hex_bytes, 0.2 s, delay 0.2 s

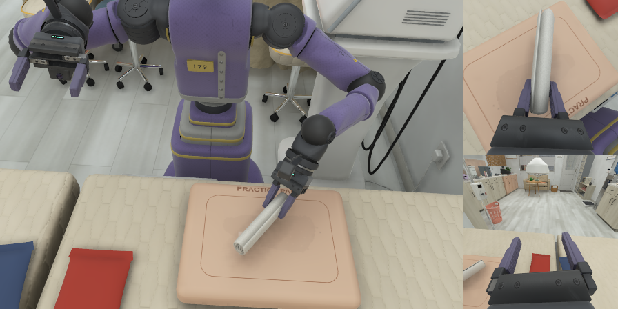R -252 335 407, 5 7 -100, -99 -14 -6, 68. L 117 623 390, -41 74 -53, -76 5 65, 27. Camera 1337, 3 76 65, 100 -4 0

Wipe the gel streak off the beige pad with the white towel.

7FE80380380180080000094D946912721826964BC9
